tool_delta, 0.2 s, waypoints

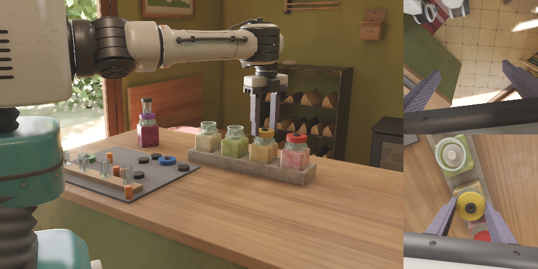R 189 307 1153, 1 100 0, 88 -1 48, 56. L -668 150 840, 0 100 0, -94 0 -34, 128. Base. Camera 439, 0 27 96, 100 0 0

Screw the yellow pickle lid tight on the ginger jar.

R500500500501500522489 L500500500 B500500500
